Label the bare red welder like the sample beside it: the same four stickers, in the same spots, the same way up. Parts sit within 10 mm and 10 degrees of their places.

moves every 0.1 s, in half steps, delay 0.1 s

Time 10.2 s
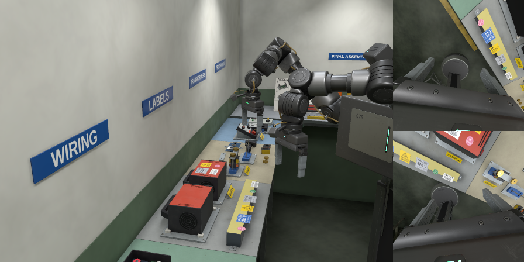C516 R559615651500600500460500592110e594536703 L574619540500600500460500592110e634544521

hold
R500496500 L500496500
R500488500e500488500 L500488500e500488500
R500476500e500476500 L500476500e500476500
R502464500e498464500 L502464500e500464498
R502456500e500456500 L502456500e500456500
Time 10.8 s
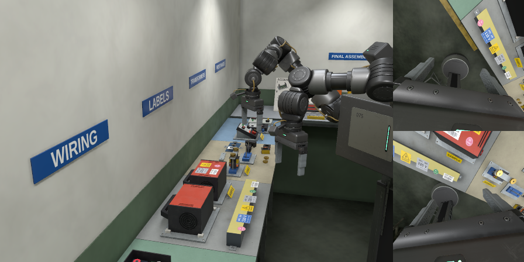C516 R559613651500600500460500592110e594534703 L574616540500600500460500592110e634541521

R502444500e504448500 L502444500e502448502
R500440500e504446498 L500440500e503446506
R500446500e502450498 L500446500e500450502
R500450500e502450500 L500450500e500452502
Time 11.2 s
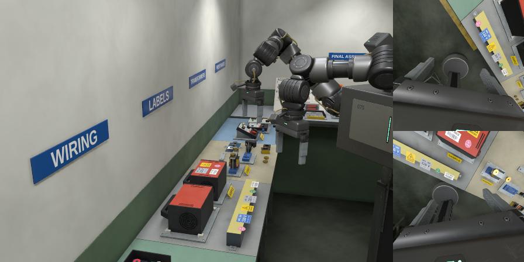C516 R559603651500600500460500592110e594525703 L574606540500600500461500592110e635532522

R500454500e500454500 L500456500e500454498
R500454500e500454500 L500454500e500454500
R500454500e500454500 L502454500e500454500
R500454500e500454500 L500454500e500454500
